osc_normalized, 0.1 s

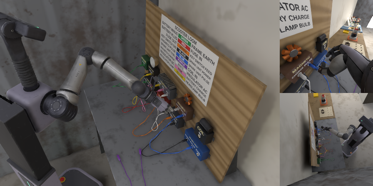R 418 -530 284, 62 -34 -70, -48 -88 0, 12, tips 14 22 90, 15 57 91, 5 36 63, -8 33 56. Base. Camera -340 -833 1062, 64 41 -65, 54 -84 0

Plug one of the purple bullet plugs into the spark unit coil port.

[-0.024, 0.020, 0.021, 0.000, 0.001, 0.093, 0.70, 0.000, 0.000, 0.000, 0.000, 0.000, 0.000, 0.000, 0.000, 0.000, 0.000, 0.000, 0.000, 0.000, 0.000, 0.000]
